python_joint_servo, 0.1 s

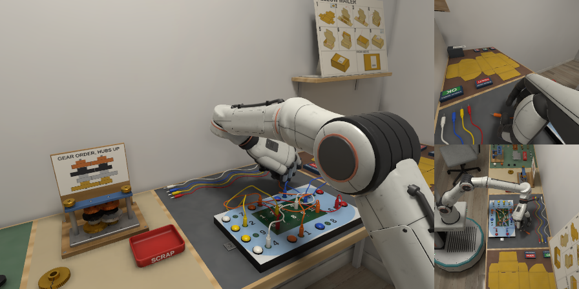R joints 4 34 67 -80 106 116, 711 -247 45, 37 -39 -84, -73 -69 -1, 9, tips 24 45 154, 25 88 157, 9 62 105, -14 57 94, -30 56 85. Torso joints 296. Base. Camera 90 313 419, 84 -44 -31, -48 -88 -3
arm.servo_j([0.069, 0.592, 1.175, -1.403, 1.846, 2.031])
arm.gripper.move(0.009)
arm.move_thumb(0.024, 0.045, 0.154)
arm.move_index(0.025, 0.088, 0.157)
arm.move_middle(0.009, 0.062, 0.105)
arm.move_ring(-0.014, 0.057, 0.094)
arm.move_little(-0.030, 0.056, 0.085)
torso.move(0.296)
base.move(0.000, 0.000, 0.000)

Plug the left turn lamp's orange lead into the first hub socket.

arm.servo_j([0.063, 0.605, 1.183, -1.414, 1.848, 2.093])
arm.move_middle(0.009, 0.062, 0.104)
arm.move_ring(-0.014, 0.057, 0.093)
